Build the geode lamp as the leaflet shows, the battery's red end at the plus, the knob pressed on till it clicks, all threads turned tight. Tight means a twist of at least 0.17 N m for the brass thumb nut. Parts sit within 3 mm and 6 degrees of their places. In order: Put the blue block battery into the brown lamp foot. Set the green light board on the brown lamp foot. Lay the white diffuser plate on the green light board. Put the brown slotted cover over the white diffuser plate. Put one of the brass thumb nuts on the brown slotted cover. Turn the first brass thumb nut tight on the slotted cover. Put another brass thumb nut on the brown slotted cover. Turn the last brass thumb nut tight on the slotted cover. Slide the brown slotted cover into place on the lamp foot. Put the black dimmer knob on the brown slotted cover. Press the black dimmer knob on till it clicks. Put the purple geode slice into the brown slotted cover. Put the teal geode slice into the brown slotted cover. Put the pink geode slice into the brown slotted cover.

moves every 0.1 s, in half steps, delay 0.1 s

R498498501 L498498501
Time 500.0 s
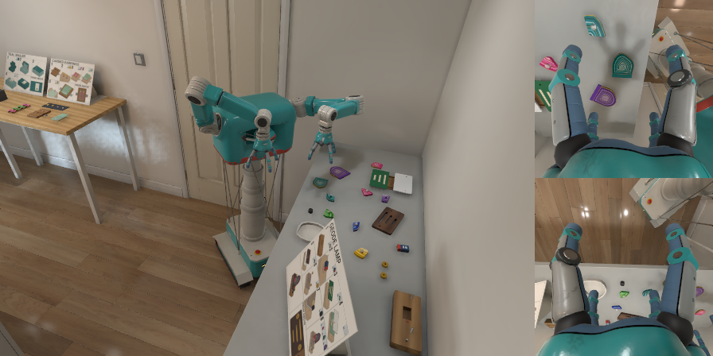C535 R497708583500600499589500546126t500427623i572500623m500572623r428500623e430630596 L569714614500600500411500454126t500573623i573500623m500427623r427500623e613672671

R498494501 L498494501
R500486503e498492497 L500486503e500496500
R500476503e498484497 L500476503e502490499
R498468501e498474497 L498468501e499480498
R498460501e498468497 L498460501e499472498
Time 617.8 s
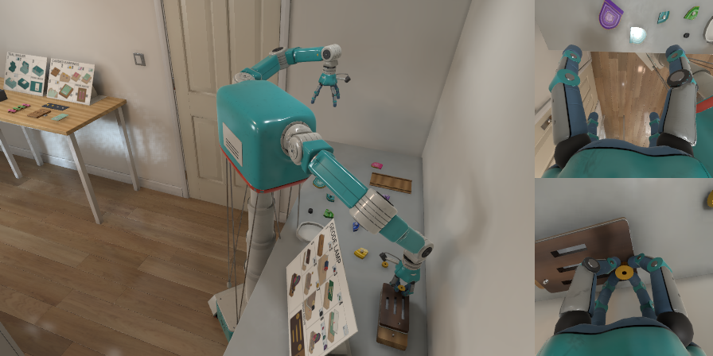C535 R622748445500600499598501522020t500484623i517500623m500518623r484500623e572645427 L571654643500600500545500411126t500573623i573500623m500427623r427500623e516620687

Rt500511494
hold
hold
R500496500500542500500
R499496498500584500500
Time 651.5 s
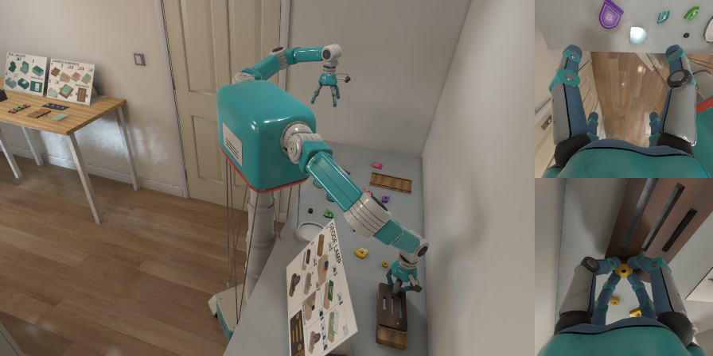C535 R619749446500600499425500566017t500484623i516500622m500515623r484500623e568648425 L571654643500600500545500411126t500573623i573500623m500427623r427500623e515620687

R498498499500552500500
R498498499500550500500
R498498499500538500500
R498498499500526500500
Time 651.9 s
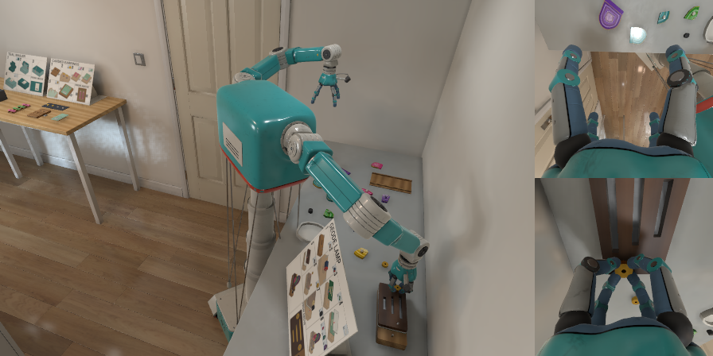C535 R619749446499600500456500590018t500484623i516500622m500515623r484500623e568648425 L571654643500600500545500411126t500573623i573500623m500427623r427500623e515620687

R498498499500520500500
R499498498500518500500
R498498499500518500500
R498498501500520500500
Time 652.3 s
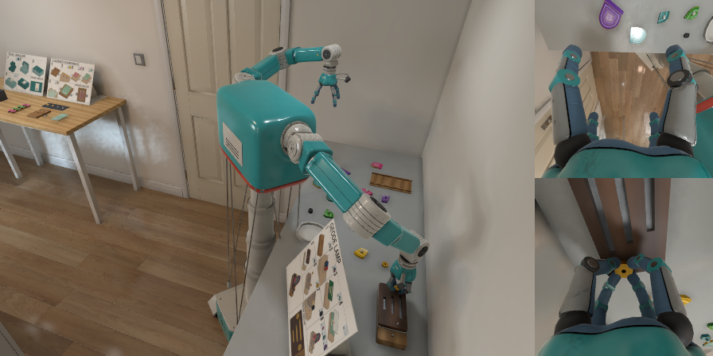C535 R619749446500600500471500596018t500485623i516500622m500516623r484500623e567648425 L571654643500600500545500411126t500573623i573500623m500427623r427500623e515620687

R499498498500494500500
hold
hold
hold
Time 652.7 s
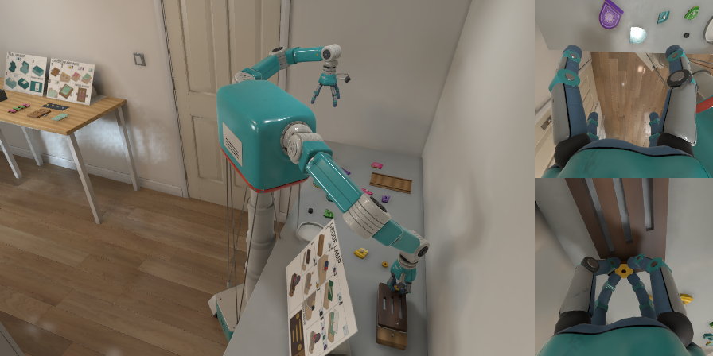C535 R619749446499600500471500596017t500485623i516500622m500515623r485500623e567649425 L570654643500600500545500411126t500573623i573500623m500427623r427500623e515620687

hold
Rt500509496i487500494m500485493r513500494
Rt500501500i499500500m500498500r501500500
Rt500499500i501500500m500501500r499500500
Rt500497500i502500500m500502500r498500500
Rt500496499i503500499m500503499r497500499
Rt500493500i507500500m500507499r493500500
R498498501i506500500m500508499
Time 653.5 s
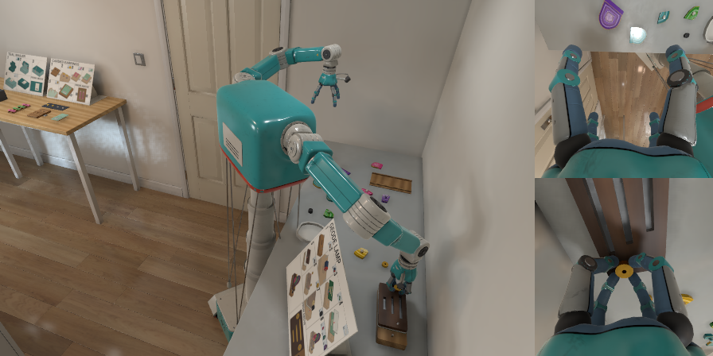C535 R619749446499600499472500596025t500480623i519500623m500519624r481500623e567648425 L571654643500600500545500411126t500573623i573500623m500427623r427500623e515620687

Rm500505499
Rm500502500
hold
Ri501500500
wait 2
R500480500
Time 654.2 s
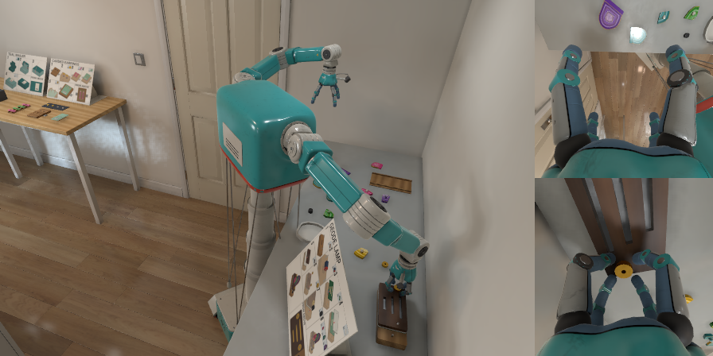C535 R619749446500600499471500596036t500476623i525500623m500525623r475500623e567648425 L570654643500600500545500411126t500573623i573500623m500427623r427500623e515620687

R498462501t500497500i503500500m500503500r497500500
R497442505500498500500
R500432515500492500500
R502450545500474500500m500501500
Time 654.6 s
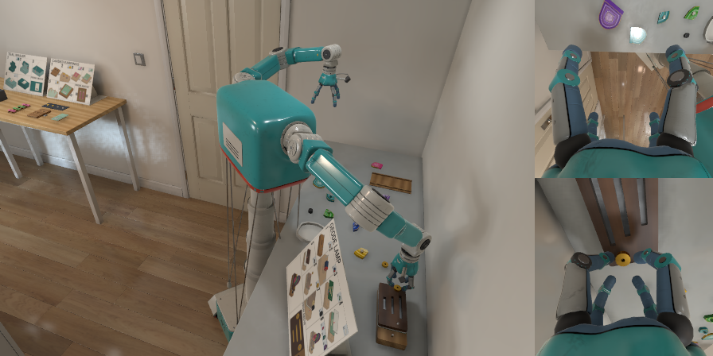C535 R619740447500600499470501595041t500473623i527500623m500527623r473500623e568641425 L570654643500600500545500411126t500573623i573500623m500427623r427500623e516620687

R503482578500456500500
R503506593502448499500
R506514596502444499500
R504518596500444500500
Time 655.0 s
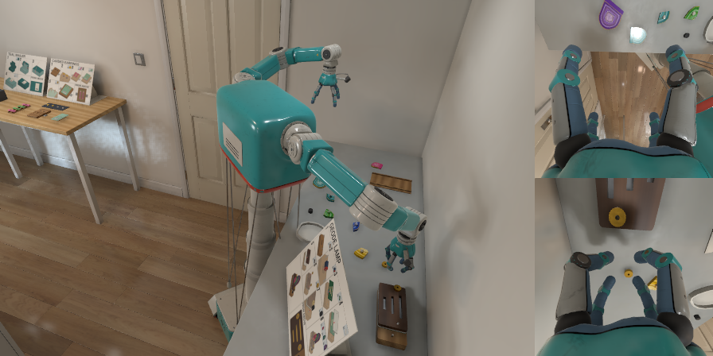C535 R620737463500600500441500581041t500473623i527500623m500528623r473500623e571642426 L571654643500600500545500411126t500573623i573500623m500427623r427500623e515620687

R506524594500448500500
R504536572500460500500
R502548545501474498500
R500546523501486498500
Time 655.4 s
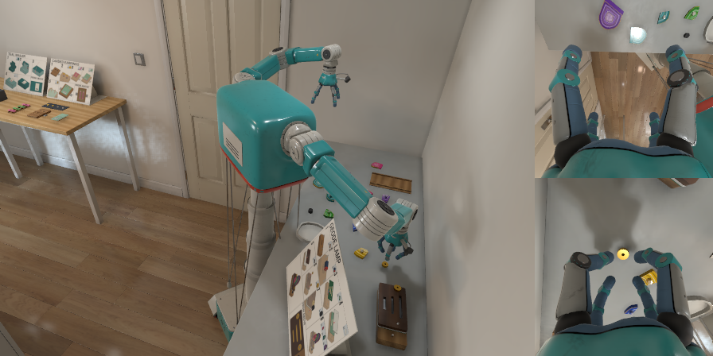C535 R621744481499600500417500556041t500473623i528500623m500528623r472500623e577657433 L571654643500600500545500411126t500573623i573500623m500427623r427500623e515620687

R498534507
R498518501500500500500
hold
hold
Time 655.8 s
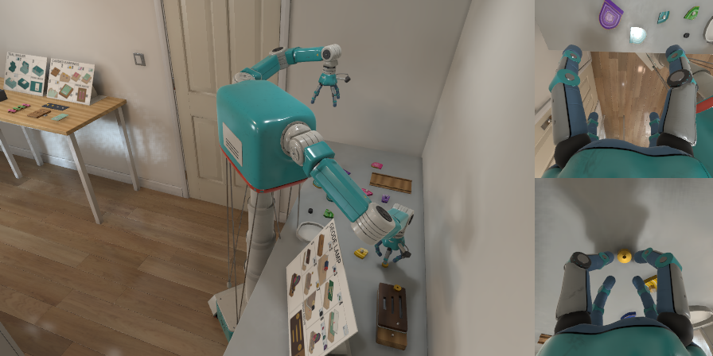C535 R621751483500600500415500552041t500473623i528500623m500528623r472500623e577664436 L570654643500600500545500411126t500573623i573500623m500427623r427500623e515620687

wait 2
R498510499
R497524497
R497534497
R499538498
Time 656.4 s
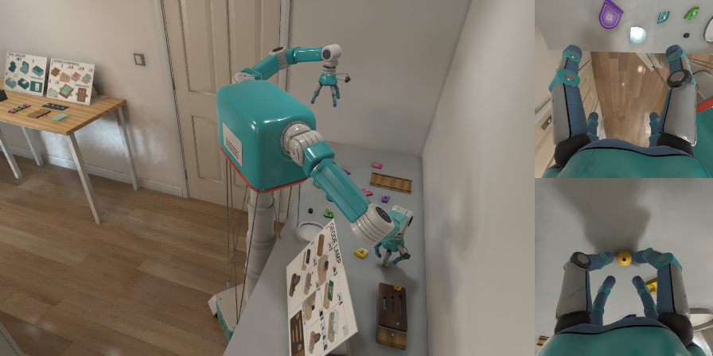C535 R621754483500600500415500552041t500473623i528500623m500528623r472500623e577666436 L571654643500600500545500411126t500573623i573500623m500427623r427500623e515620687

R500530500
R498518501
R498508501
hold
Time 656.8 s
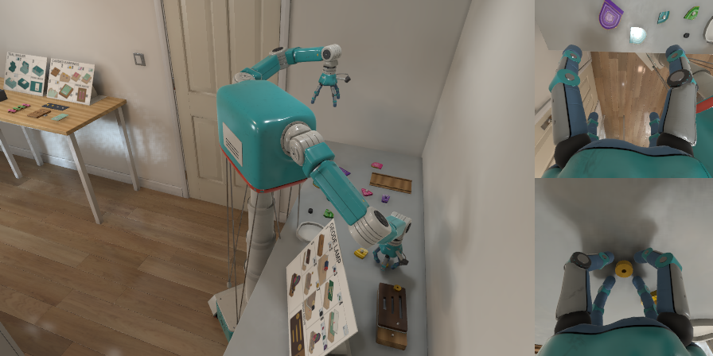C535 R621761483500600500415500552041t500473623i528500623m500528623r472500623e577670438 L571654643500600500545500411126t500573623i573500623m500427623r427500623e515620687

hold
Rt500504500i496500500m500496500r505500500
Rt500505500m500495500r506500500
Rt500505500i496500500r506500500
Rt500505500i495500500m500495500r506500500
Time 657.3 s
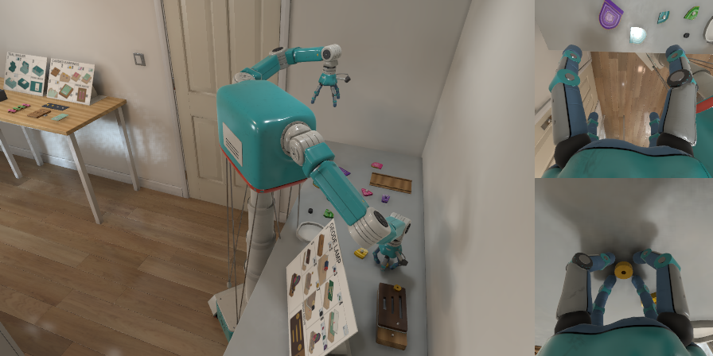C535 R621761483500600500415500552036t500476623i525500623m500525623r476500624e576671438 L571654643500600500545500411126t500573623i573500623m500427623r427500623e515620687

Rt500505500m500495500r506500499
Rt500505500i495500500m500495500r506500499
Rt500505500i495500500m500495500r506500500
Rt500505500i495500500m500495500r505500500
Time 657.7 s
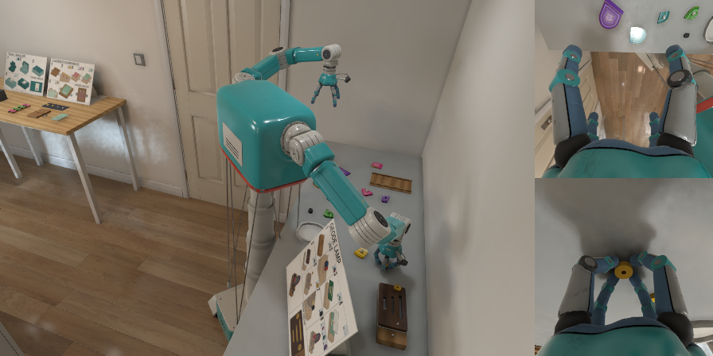C535 R621761483500600500415500552024t500482623i520500623m500520623r482500623e576671438 L571654643500600500545500411126t500573623i573500623m500427623r427500623e515620687

Rt500503500i495500500m500495500r503500500
Rt500503498i496500498m500496498r504500498
Rt500506496i492500495m500491495r509500495
Rt500508495i489500494m500488493r513500493
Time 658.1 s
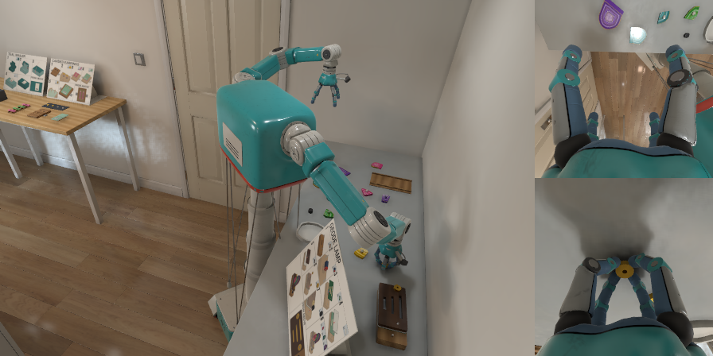C535 R621761483500600500415500552020t500484623i518500623m500517624r484500624e576671438 L570654643500600500545500411126t500573623i573500623m500427623r427500623e515620687

Rt500506497i491500496m500491495r510500495
Rm500491496r509500496
hold
hold
R500480500
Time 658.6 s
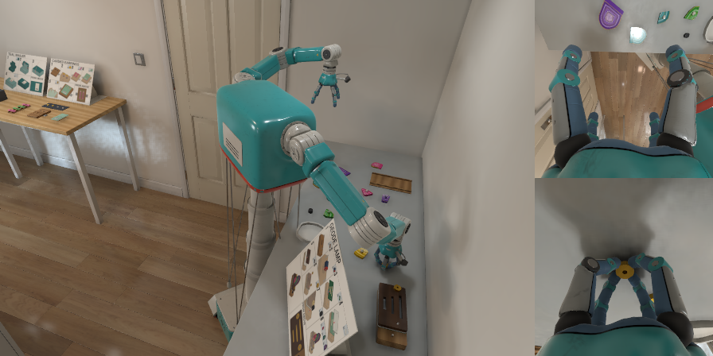C535 R621761483500600500415500552019t500485623i517500623m500517623r485500623e576671438 L571654643500600500545500411126t500573623i573500623m500427623r427500623e515620687

R499460498
R498440492
R495428483500498500500
R490432457500494500500
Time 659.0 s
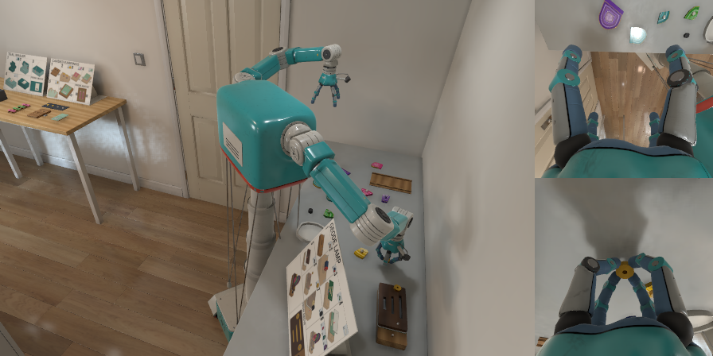C535 R621752482500600500415500552019t500485623i517500623m500517623r485500623e577666436 L571654643500600500545500411126t500573623i573500623m500427623r427500623e516620687

R487442431500492500500
R484456415500490500500
R482470407500490500500
R483476403501488502500
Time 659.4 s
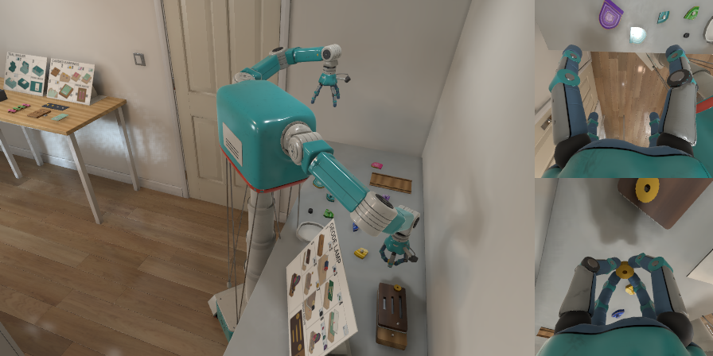C535 R618741466500600500412500547019t500485623i517500623m500517623r485500623e573649428 L570654643500600500545500411126t500573623i573500623m500427623r427500623e516620687

R483476403501488502500
R483476403500490500500
R484478405500490500500
R483478403500488500500
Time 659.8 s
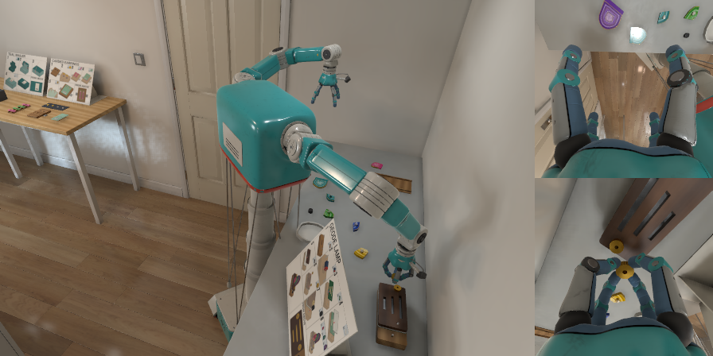C535 R614736445500600500408500539019t500485623i517500623m500517623r485500623e569631426 L571654643500600500545500411126t500573623i573500623m500427623r427500623e516620687

R481478404500488500500
R482480401498490501500
R485486404498490499500
R486510423500490500500
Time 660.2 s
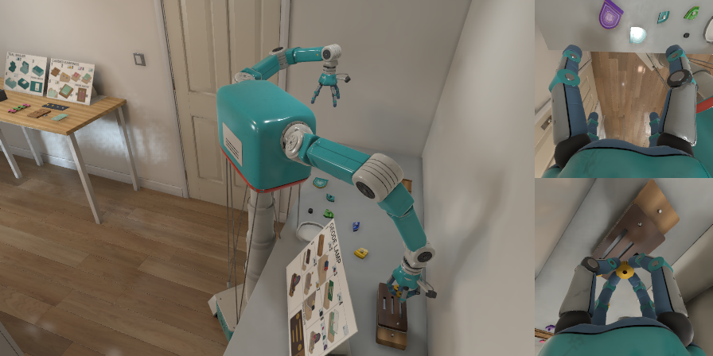C535 R611732424500600500405500532019t500485623i517500623m500517623r485500623e570619428 L571654643500600500545500411126t500573623i573500623m500427623r427500623e516620687

R488534443500492500500
R491540469
R497532488
R500516500
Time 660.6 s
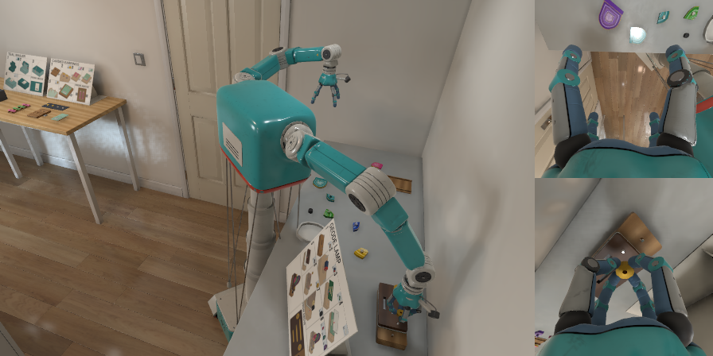C535 R609739414500600500404500527019t500485623i517500623m500517623r485500623e566627425 L570654642500600500545500411126t500573623i573500623m500427623r427500623e516620687

hold
hold
hold
hold
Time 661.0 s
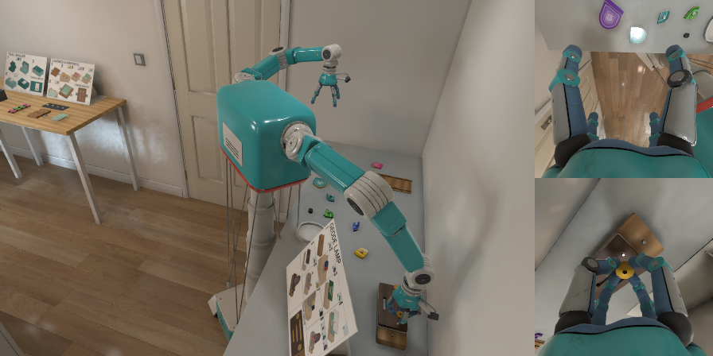C535 R609740414500600500404500527019t500485623i517500623m500517623r485500623e565630424 L571654643500600500545500411126t500573623i573500623m500427623r427500623e516620687

hold
R500500500t500507497i489500495m500489495r511500494
R499502498t500511495i484500492m500484492r516500491
R501506498r517500491
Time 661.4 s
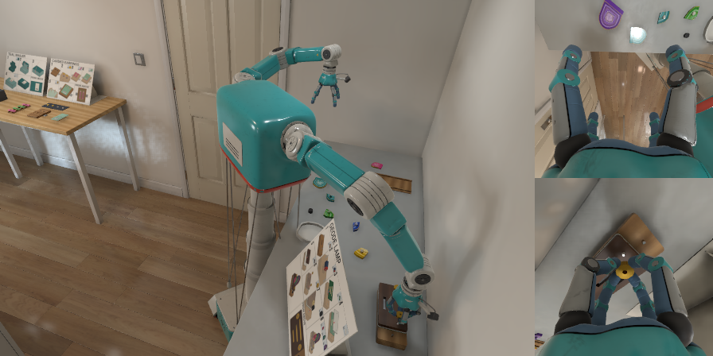C535 R609740414500600500404500527018t500485623i517500623m500517623r485500623e565630424 L571654643500600500545500411126t500573623i573500623m500427623r427500623e516620687

R501508498i483500492m500484492
R502508499
R502508499
R502508499
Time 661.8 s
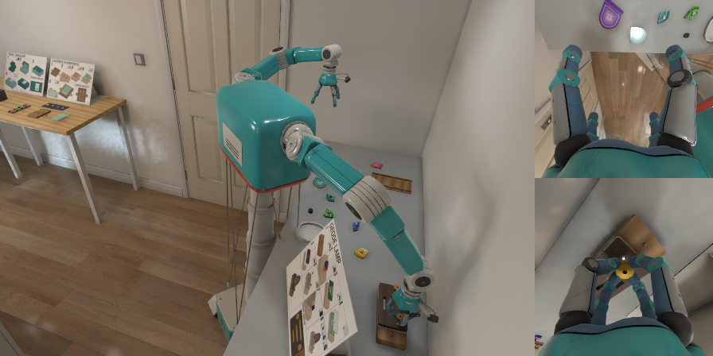C535 R610743413500600500404500527018t500485623i517500623m500516623r486500623e565633423 L571654643500600500545500411126t500573623i573500623m500427623r427500623e515620687

R500508500
R498510499
R499510498
R500508500
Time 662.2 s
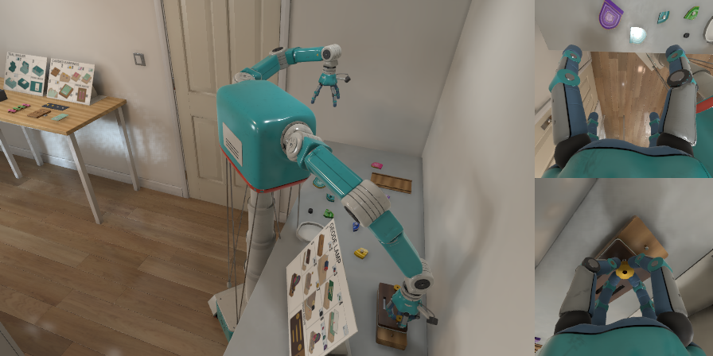C535 R610745413500600500404500527018t500485623i517500623m500516623r486500623e564636423 L570654643500600500545500411126t500573623i573500623m500427623r427500623e515620687

R500508500
R498506499
R498504499
R500502500
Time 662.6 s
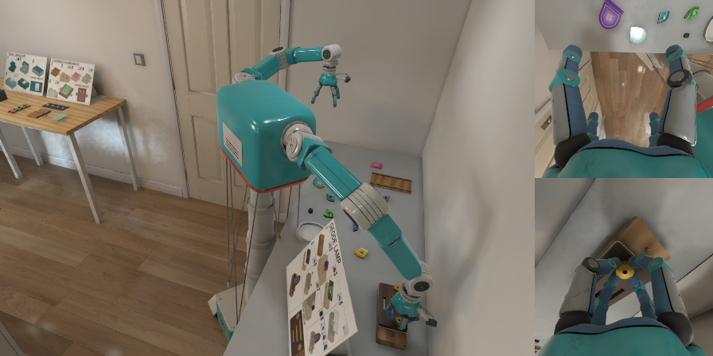C535 R610747413500600500404500527018t500485623i517500623m500516623r486500623e564638423 L571654643500600500545500411126t500573623i573500623m500427623r427500623e516620687

R500502500
R499502498t500512494i483499491m500483491r518499490
hold
Rt500513493i480499489m500480489r521499488
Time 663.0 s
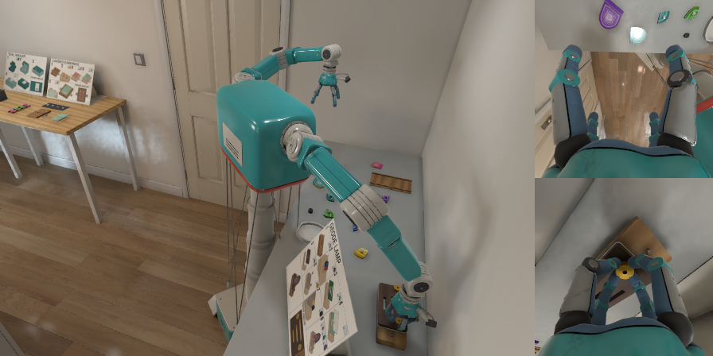C535 R610748413500600500404500527018t500485623i517500623m500517623r485500623e564639423 L570654643500600500545500411126t500573623i573500623m500427623r427500623e516620687

Rt500514492i479499488m500479488r522499487
Rt500515491i478499486m500477487r523499485
hold
hold
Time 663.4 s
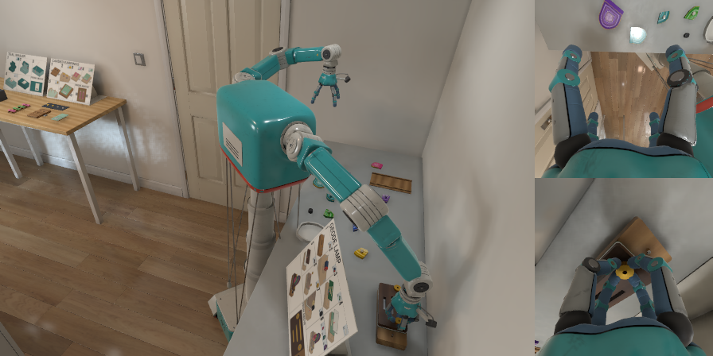C535 R610748413500600500404500527017t500486622i516500622m500516622r486500623e564639423 L570654643500600500545500411126t500573623i573500623m500427623r427500623e516620687

Ri478499487
R500500500502506499500
R500500500502520499500
R500500500500542500500
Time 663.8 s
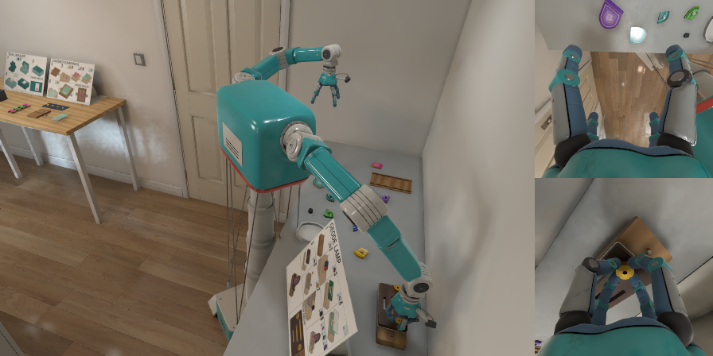C535 R610748413500600500405500531017t500486622i516500622m500516622r486500622e564640423 L570654643500600500545500411126t500573623i573500623m500427623r427500623e516620687

R498500501500574500500
R498500501500600500500
R498500501501610502500
R498500501501612502500
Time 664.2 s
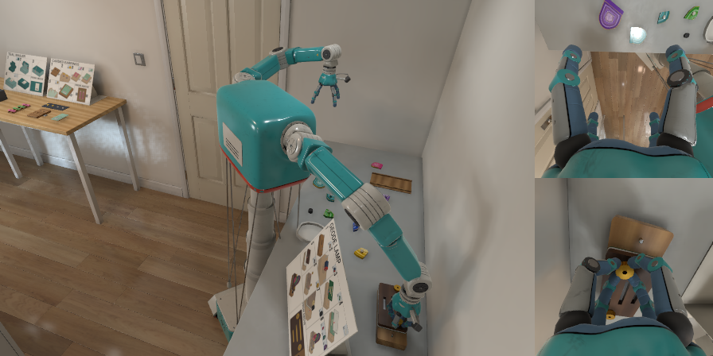C535 R610748413500600500439500579017t500485622i516500622m500516622r486500622e565639423 L570654643500600500545500411126t500573623i573500623m500427623r427500623e515620687

R498500501501610502500
R498500501502612499500
R499500502502612499500
R499500502501612502500
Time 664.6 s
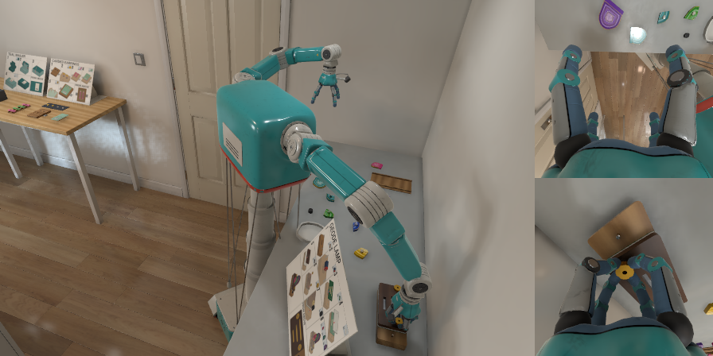C535 R610748413501600500518500598017t500485622i516500622m500516622r486500622e567637424 L570654643500600500545500411126t500573623i573500623m500427623r427500623e515620687

R499500502501612502500
R499500502502610499500
R501500502502610499500
R501500502502594501500t500510495i486500493m500486493r514500492
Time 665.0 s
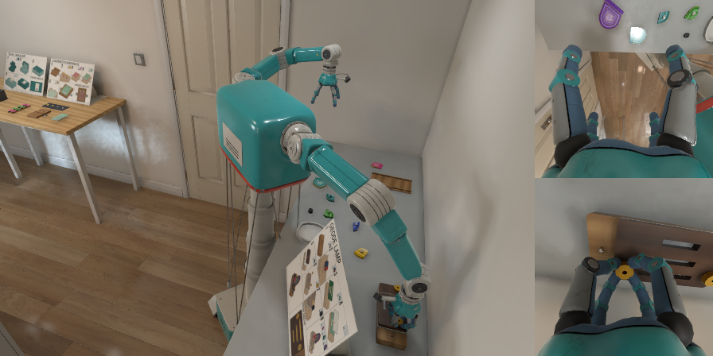C535 R610748413500600500585500552017t500485622i516500622m500516622r486500622e568636425 L570654643500600500545500411126t500573623i573500623m500427623r427500623e515620687

R501500504501552502500t500502499i497500499m500497499r503500499
Rt500499500i501500500m500501500r499500500
Rt500498500i502500500m500502500r498500500
Rt500497500i503500500m500503500r497500500
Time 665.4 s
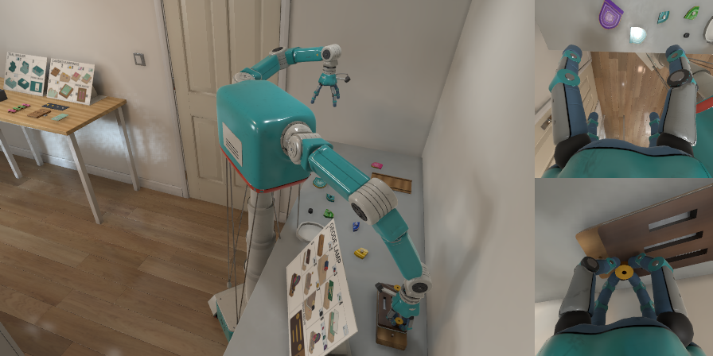C535 R610748413499600499598501521021t500483623i518500623m500517623r483500623e569636426 L570654643500600500545500411126t500573623i573500623m500427623r427500623e515620687

Rt500495500i505500500m500505500r495500500
Rt500494500i504500500r494500500
R499498498t500496500
Rr498500500
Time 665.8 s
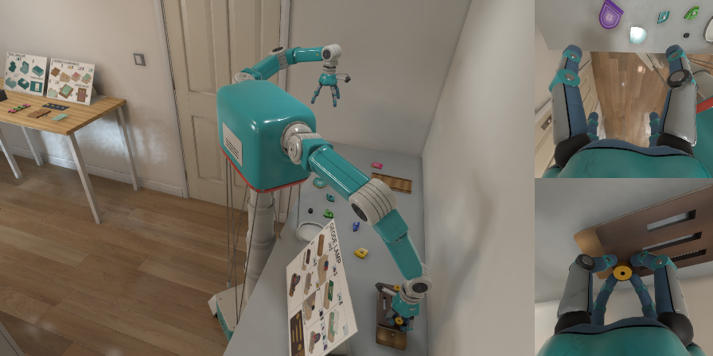C535 R610749413500600500598500522031t500477623i522500622m500522623r478500623e569636425 L571654643500600500545500411126t500573623i573500623m500427623r427500623e515620687

hold
R498498501499484498500
R498498501499444498500m500501500
R499496498500412500500
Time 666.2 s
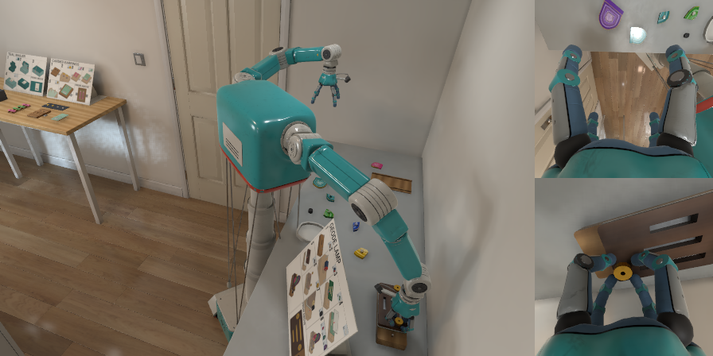C535 R610749413500600500595500532032t500477623i522500622m500523623r477500623e569636425 L571654643500600500545500411126t500573623i573500623m500427623r427500623e516620687

R499498498500400500500
R500498500499398498500
R498498501499396498500
R498498499500398500500
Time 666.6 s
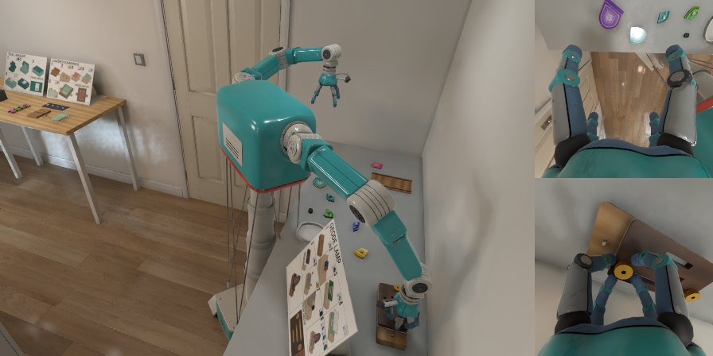C535 R610749413500600500548500588033t500477623i522500622m500523623r477500623e568637425 L571654643500600500545500411126t500573623i573500623m500427623r427500623e516620687

R498498499500396500500
R500496500499396498500
R500498500499398498500
R500498500499398498500
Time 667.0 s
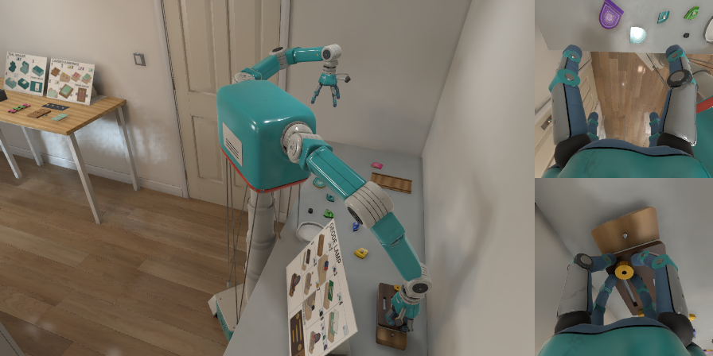C535 R610749413500600500472500596033t500477623i522500622m500523623r477500623e567638424 L571654643500600500545500411126t500573623i573500623m500427623r427500623e515620687

R498498499500398500500
R498498501500396500500
R500498500499396498500
R500498500499398498500e486506496
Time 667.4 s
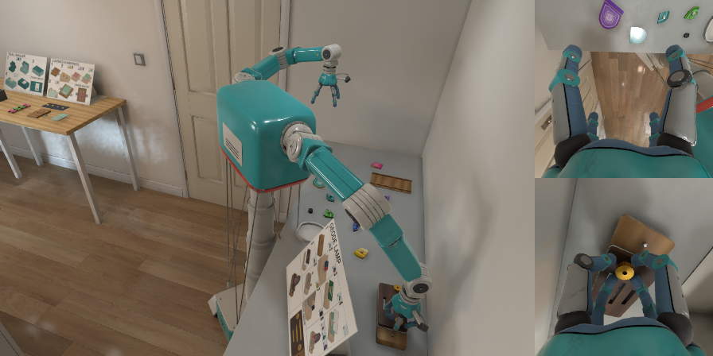C535 R610749413500600500413500549033t500477623i522500622m500523623r477500623e565639424 L570654643500600500545500411126t500573623i573500623m500427623r427500623e515620687

R500496500499398498500
R498498499499414498500t500505500i497500500m500496500r505500500
R498498499500454500500
R500498500500486500500t500505500i497500500m500496500r505500500
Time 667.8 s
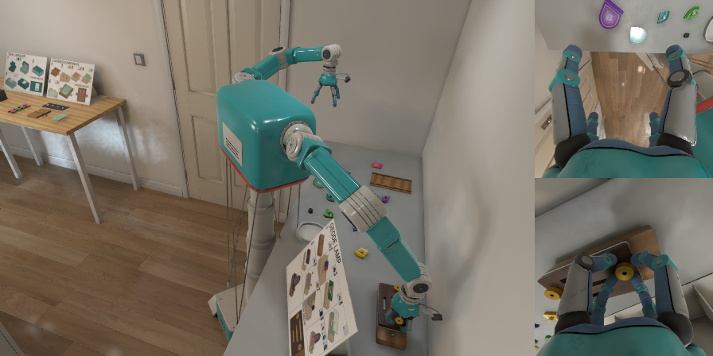C535 R610749413500600500401500485029t500479623i521500623m500522623r479500623e563640423 L570654643500600500545500411126t500573623i573500623m500427623r427500623e516620687

Rt500505500i496500501m500496500r505500500
Rt500505500m500496500r505500500
Rt500505500i496500500m500495500r505500500
Rt500499500i494500500m500501500r500500499
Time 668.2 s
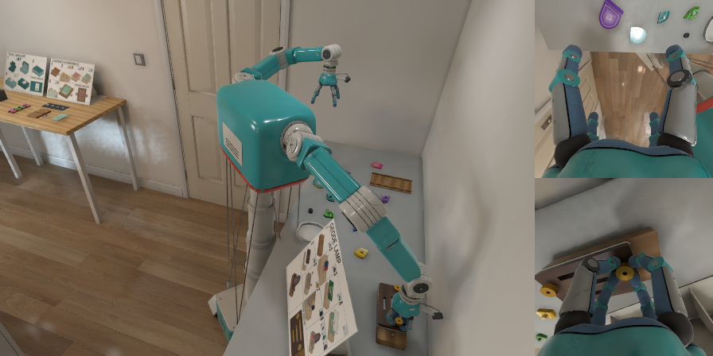C535 R610749413500600500402500483021t500484623i518500624m500519623r483500624e563640423 L570654643500600500545500411126t500573623i573500623m500427623r427500623e516620687

Rt500505497i492500496m500492496r508500496
Rt500511494i484500491m500483491r517500491
Rt500514493i481500489m500480489r520500489
Rt500511494i484500491m500483491r518500490
Rr517500491
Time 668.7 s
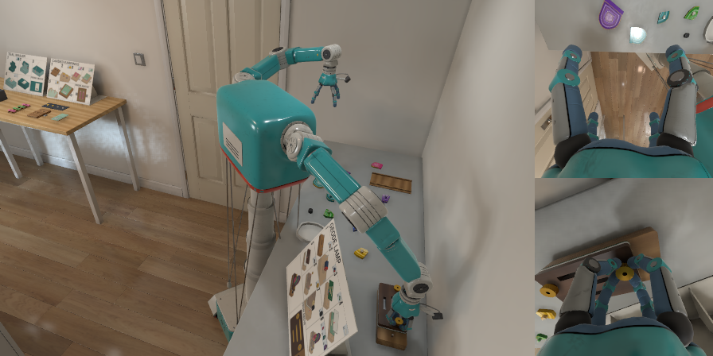C535 R610749413500600500402500483018t500486623i516500623m500517623r485500623e563640423 L570654643500600500545500411126t500573623i573500623m500427623r427500623e515620687

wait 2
R498496501500542500500
R498496501500586500500
R498496501501602502500
R498496501501602502500
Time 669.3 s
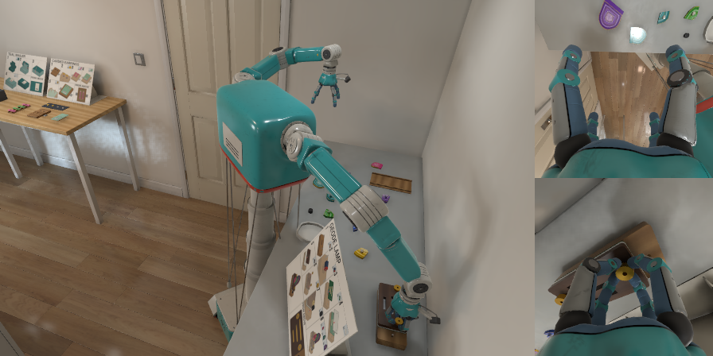C535 R610749413500600500401500514018t500486622i516500623m500517622r485500623e564640423 L571654643500600500545500411126t500573623i573500623m500427623r427500623e515620687

R498496501500602500500
R498496501500602500500
R499496502502602501500t500513493i481500489m499481490r519500489
R499496502502604501500t500514492i479500488m499479489r522500488
